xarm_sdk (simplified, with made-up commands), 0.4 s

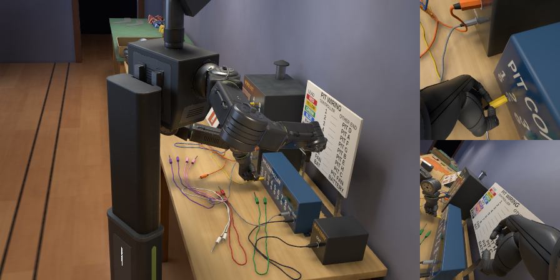R 298 -400 346, 31 14 -94, 85 40 34, 13, tips 14 21 91, 14 58 92, 6 37 62, -8 34 56, -18 33 50. L 469 -67 37, 13 -74 -65, -38 -65 66, 2, tips 13 -28 90, 15 -47 91, 5 -38 53, -8 -36 47, -18 -35 43. Base. Camera -869 -1113 994, 64 64 -42, 73 -69 5
right.set_servo_cartesian([298.5, -400.1, 346.2, 160.1, 0.0, 115.0])
right.set_gripper_position(139)
right.move_thumb(14.3, 21.3, 90.8)
right.move_index(14.4, 57.5, 91.6)
right.move_middle(5.5, 36.5, 62.1)
right.move_ring(-8.3, 33.8, 55.7)
right.move_little(-17.8, 32.8, 50.3)
left.set_servo_cartesian([468.7, -67.5, 37.4, 134.7, -21.6, -10.1])
left.set_gripper_position(22)
left.move_thumb(13.4, -27.8, 89.7)
left.move_index(15.4, -47.4, 91.5)
left.move_middle(5.4, -37.7, 52.5)
left.move_ring(-8.1, -36.1, 46.7)
left.move_little(-18.2, -34.7, 42.6)
base.move(0.0, 0.0, 0.0)

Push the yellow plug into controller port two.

right.set_servo_cartesian([299.2, -400.6, 345.8, 160.2, 0.0, 115.0])
right.move_thumb(14.4, 21.7, 90.8)
right.move_index(14.4, 57.0, 91.5)
right.move_middle(5.5, 36.5, 62.2)
right.move_little(-17.6, 33.2, 49.8)
left.set_servo_cartesian([474.7, -70.8, 37.9, 137.9, -22.9, -11.2])
left.set_gripper_position(0)
left.move_thumb(17.6, -43.7, 81.4)
left.move_index(18.4, -32.4, 81.5)
left.move_middle(5.4, -36.9, 53.2)
left.move_ring(-8.2, -35.9, 46.8)
left.move_little(-17.9, -34.2, 42.9)
base.move(0.1, 0.0, 0.0)
